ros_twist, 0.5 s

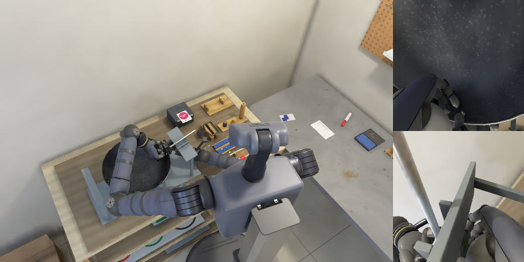R 496 212 178, -27 87 42, 95 31 -4, 0, tips 17 35 106, 19 53 108, 7 45 63, -10 42 56, -22 42 51. L 486 217 184, 28 -82 -50, 66 -21 72, 4, tips 17 -33 106, 18 -61 108, 6 -44 74, -10 -40 66, -21 -39 60. Base. Camera -417 386 1478, 58 -22 -78, -33 -94 2

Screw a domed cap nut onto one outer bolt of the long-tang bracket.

right_twist: {linear: {x: 0.000, y: 0.000, z: 0.000}, angular: {x: 0.00, y: 0.00, z: 0.00}}
right_gripper: {position: 0.000}
right_thumb: {thumb_x: 0.000, thumb_y: 0.000, thumb_z: 0.000}
right_index: {index_x: 0.000, index_y: 0.000, index_z: 0.000}
right_middle: {middle_x: 0.000, middle_y: 0.000, middle_z: 0.000}
right_ring: {ring_x: 0.000, ring_y: 0.000, ring_z: 0.000}
right_little: {little_x: 0.000, little_y: 0.000, little_z: 0.000}
left_twist: {linear: {x: 0.004, y: -0.010, z: -0.005}, angular: {x: -0.03, y: 0.06, z: 0.04}}
left_gripper: {position: 0.004}
left_thumb: {thumb_x: 0.000, thumb_y: 0.000, thumb_z: 0.000}
left_index: {index_x: 0.000, index_y: 0.000, index_z: 0.000}
left_middle: {middle_x: 0.000, middle_y: 0.000, middle_z: 0.000}
left_ring: {ring_x: 0.000, ring_y: 0.000, ring_z: 0.000}
left_little: {little_x: 0.000, little_y: 0.000, little_z: 0.000}
cmd_vel: {linear: {x: 0.000, y: 0.000}, angular: {z: 0.000}}
